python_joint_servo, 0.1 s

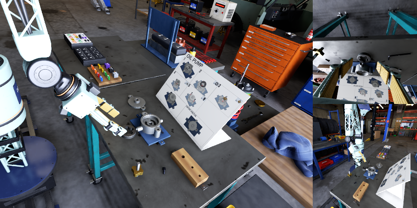R joints 68 38 131 109 36 17, 456 -567 78, 64 -11 -76, 19 98 1, 100. Torso joints 157. Base. Camera 197 -1081 631, 53 60 -61, 81 -56 16
arm.servo_j([1.194, 0.665, 2.290, 1.910, 0.631, 0.290])
arm.gripper.move(0.100)
torso.move(0.157)
base.move(0.000, 0.000, 0.000)

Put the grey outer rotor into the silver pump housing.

arm.servo_j([1.194, 0.707, 2.288, 1.981, 0.688, 0.201])
